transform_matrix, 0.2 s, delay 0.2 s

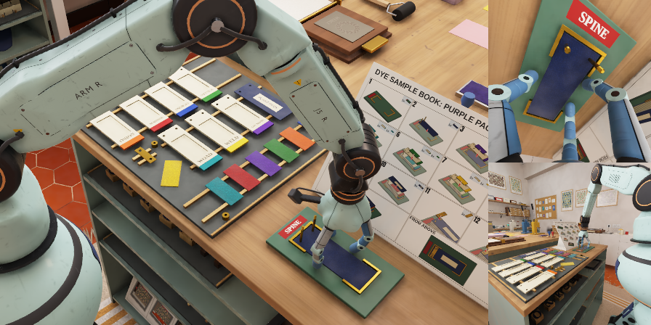R 442 -328 30, 6 0 -100, 100 0 6, 66, tips 0 -62 146, 26 16 150, -26 16 150. Base. Camera -174 -639 880, 53 48 -70, 70 -72 3
matrix: 0.003 0.998 0.059 0.442 1.000 -0.002 -0.004 -0.328 -0.004 0.059 -0.998 0.030; gripper: 0.066; thumb: 0.000 -0.062 0.146; index: 0.026 0.016 0.150; middle: -0.026 0.016 0.150
base: 0.000 0.000 0.000

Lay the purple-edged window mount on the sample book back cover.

gripper: 0.074; thumb: 0.000 -0.062 0.147; index: 0.032 0.019 0.149; middle: -0.032 0.018 0.149
